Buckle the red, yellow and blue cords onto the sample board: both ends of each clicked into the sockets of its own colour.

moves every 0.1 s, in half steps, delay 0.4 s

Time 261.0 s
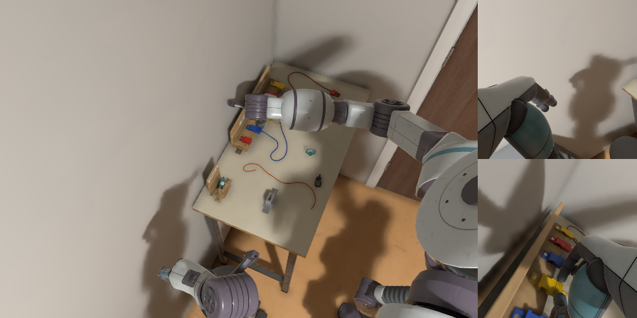C560 R515832481500600499547501588009t519538633i526578636m509556579e615783445 L466753302500600499590500457119t521514652i530370654m506370654e490756192

R505508497t501499500i500501500e510496505
R508506495
R512498492t500498500i500501500
R516484492i500501500
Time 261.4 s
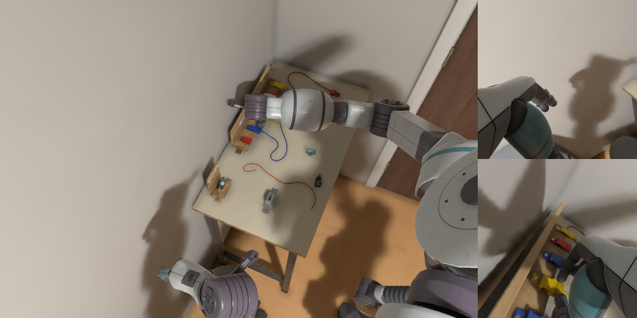C560 R515832482500600499547501588009t518538633i526578636m509556579e615783445 L466753302500600499590499457119t521514652i530370654m506370654e490756192

R540470491t499495500i499505500m500500501
R567466493t502492500i499508499m500499506
R592478510500504500500t504493500m500500507e587472520
R606490532500508500500m500500507
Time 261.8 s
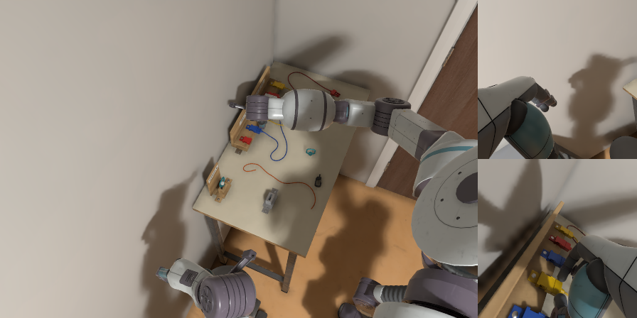C560 R516831480500600499547501588011t519536633i526580636m509556579e617782445 L465753303501600499590499457119t521514652i530370654m506370654e490756192

R608496550499508498500t503499500m500500507
R604500559499510498500m500499506
R600500564499510498500t501500500m500499505e586448516
R600500564499510498500e582440516
